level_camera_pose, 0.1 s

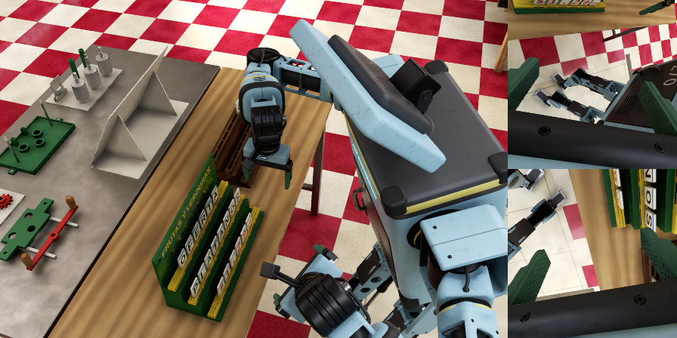R -8 995 890, -2 100 -1, -95 -1 32, 100. L 50 839 504, -13 71 69, 66 -46 60, 110. Base. Camera 1253, -3 73 68, 100 4 0
R498749472498600499405499532100 L512710376487571569566454560110 B500500500

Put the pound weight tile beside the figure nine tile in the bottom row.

R500743472499600499405499532110
